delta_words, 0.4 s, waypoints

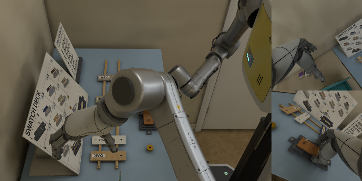R 80 1045 864, -3 100 0, -100 -3 -1, 41, tips 14 22 134, 26 79 135, 7 79 135, -11 47 60. L -98 597 387, 0 100 0, 100 0 2, 104, tips 9 10 133, 25 -112 135, 6 -113 135, -11 -113 131. Base. Camera 1076, 2 73 69, 100 -2 0

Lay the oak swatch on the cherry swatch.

R right 0 open 13t499494500i500506500m500507500r500499505 L right 0 B500500500
